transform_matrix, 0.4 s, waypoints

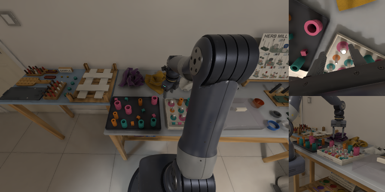R 501 4 913, 0 -1 -100, 68 -73 0, 56. Base. Head 0 50. Camera 18 153 1472, 64 0 -77, 0 -100 0
matrix: 0.732 0.681 -0.002 0.501 0.681 -0.732 -0.007 0.004 -0.006 0.004 -1.000 0.913; gripper: 0.056
base: 0.000 0.000 0.000
head: -0.001 0.877

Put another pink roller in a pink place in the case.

matrix: 0.732 0.681 -0.002 0.514 0.681 -0.732 -0.003 0.084 -0.004 0.001 -1.000 0.891
